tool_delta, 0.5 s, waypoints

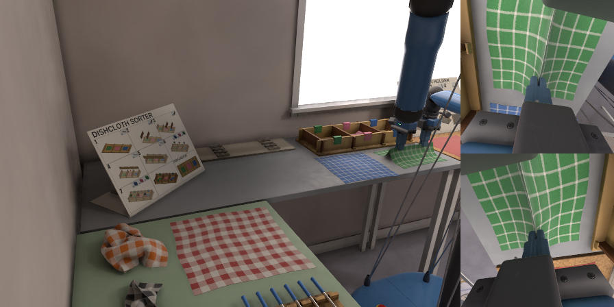R 883 575 1532, 0 100 0, -35 0 94, 2. L 754 574 1484, 0 100 0, 35 0 -94, 2. Base. Camera 629, 0 38 93, 100 0 0

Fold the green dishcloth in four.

R508535460500499501498 L492465460501501501498 B500500500
